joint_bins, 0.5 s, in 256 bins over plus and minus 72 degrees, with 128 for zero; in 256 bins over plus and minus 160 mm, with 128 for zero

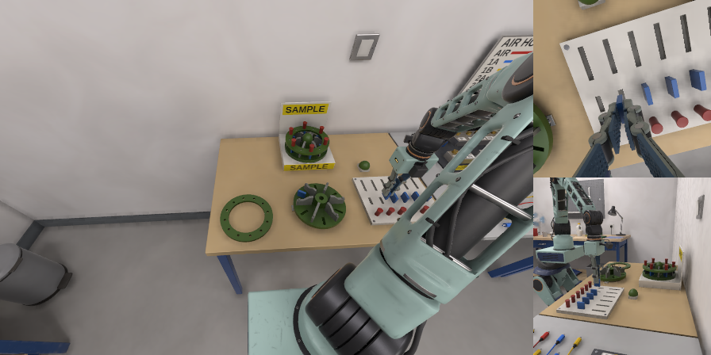R joints 55 35 18 102 -15 45 -28, 405 -330 880, 1 0 -100, -2 -100 0, 7. Torso joints 330. Base. Camera -3 130 1462, 65 -4 -76, -6 -100 0

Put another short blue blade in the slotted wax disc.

113 106 125 148 138 129 167 0 128 128 128 128
